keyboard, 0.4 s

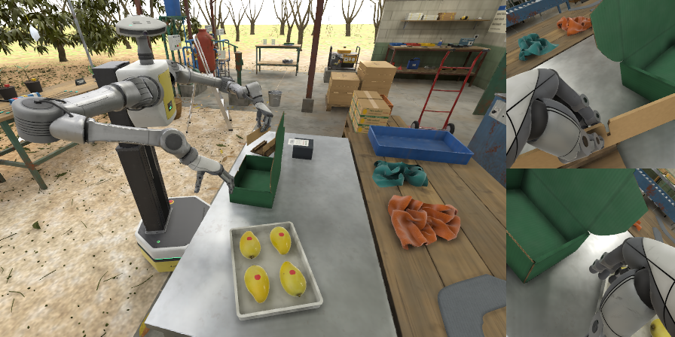R -149 523 675, 0 100 0, 100 0 9, 104, tips 9 -10 133, 25 112 135, 7 113 135, -11 113 131. L 43 531 1222, -19 94 -28, -83 0 56, 0, tips 17 -43 134, 26 -58 136, 7 -58 135, -11 -47 60. Base. Camera 679, 0 55 84, 100 1 0

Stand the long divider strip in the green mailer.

L> a7 r21 s113 q6
